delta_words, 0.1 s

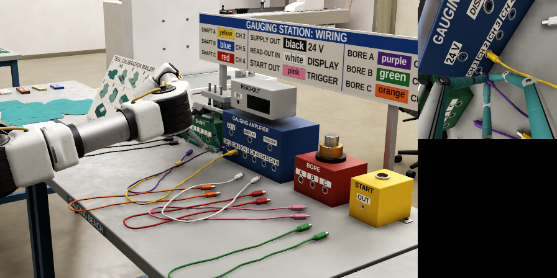R 17 546 1761, 63 66 41, -55 75 -37, 7, tips 0 -7 197, 10 5 199, -11 5 199. Base. Camera 1447, 0 28 96, 100 1 0

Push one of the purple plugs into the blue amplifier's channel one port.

R right 11 down 4 away 10 tipaway 0 open 8t500503499i471494487m530494487
